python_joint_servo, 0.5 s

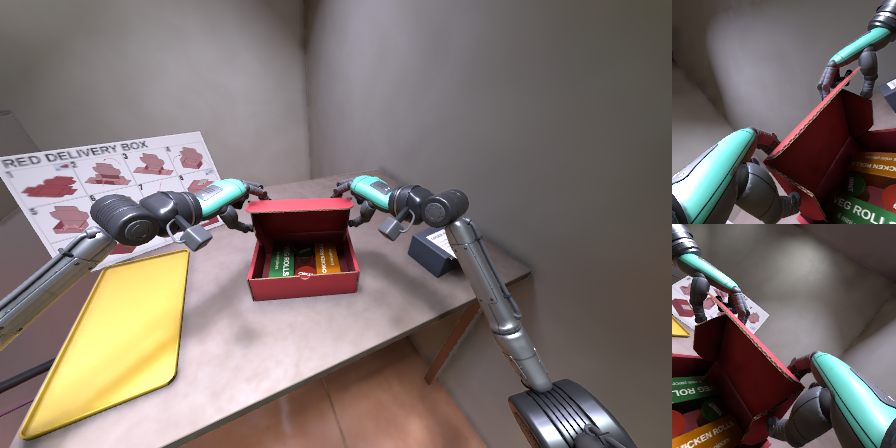R joints 34 25 -9 116 46 -60 -7, 593 -121 997, 49 33 -81, 67 45 59, 44, tips 15 18 125, 23 77 126, 6 76 125, -10 40 66, -22 39 59. L joints 52 43 -36 111 55 -42 7, 603 75 996, 44 -37 -81, -63 52 -58, 44, tips 15 -18 124, 24 -78 125, 7 -77 126, -10 -40 66, -22 -39 59. Torso joints 207. Base. Head -10 26. Camera 167 -16 1272, 80 -16 -58, -17 -98 3
right.servo_j([0.591, 0.437, -0.164, 2.033, 0.805, -1.040, -0.119])
right.gripper.move(0.044)
right.move_thumb(0.015, 0.018, 0.125)
right.move_index(0.023, 0.077, 0.126)
right.move_middle(0.006, 0.076, 0.125)
right.move_ring(-0.010, 0.040, 0.066)
right.move_little(-0.022, 0.039, 0.059)
left.servo_j([0.903, 0.759, -0.631, 1.931, 0.962, -0.736, 0.128])
left.gripper.move(0.044)
left.move_thumb(0.015, -0.018, 0.124)
left.move_index(0.024, -0.078, 0.125)
left.move_middle(0.007, -0.077, 0.126)
left.move_ring(-0.010, -0.040, 0.066)
left.move_little(-0.022, -0.039, 0.059)
torso.move(0.207)
base.move(0.000, 0.000, 0.000)
head.move(-0.178, 0.448)

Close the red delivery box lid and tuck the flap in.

right.servo_j([0.427, 0.494, -0.102, 2.031, 1.125, -0.864, -0.413])
right.gripper.move(0.043)
right.move_thumb(0.017, 0.018, 0.125)
right.move_index(0.025, 0.075, 0.126)
right.move_middle(0.006, 0.077, 0.125)
right.move_little(-0.021, 0.039, 0.059)
left.servo_j([0.807, 0.888, -0.677, 1.932, 1.353, -0.461, -0.255])
left.gripper.move(0.043)
left.move_thumb(0.018, -0.018, 0.125)
left.move_index(0.023, -0.075, 0.126)
left.move_little(-0.021, -0.039, 0.059)
head.move(-0.175, 0.450)
